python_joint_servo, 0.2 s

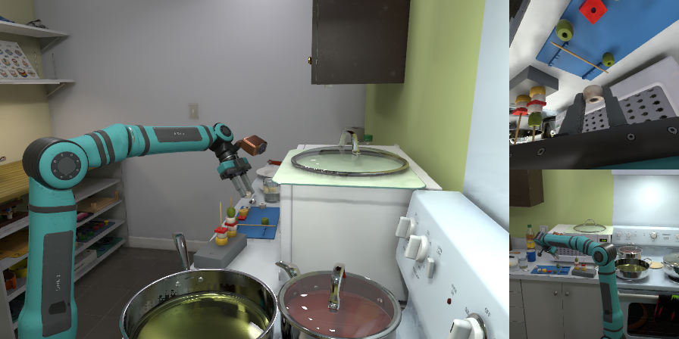R joints -52 4 92 -38 87 96, 556 412 127, 46 -40 -79, 66 75 0, 28. Base. Camera 642 -783 491, -5 97 -23, 100 5 -2
arm.servo_j([-0.908, 0.063, 1.599, -0.658, 1.526, 1.672])
arm.gripper.move(0.028)
base.move(0.000, 0.000, 0.000)

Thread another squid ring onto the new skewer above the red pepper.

arm.servo_j([-0.871, -0.053, 1.683, -0.668, 1.454, 1.528])
arm.gripper.move(0.027)
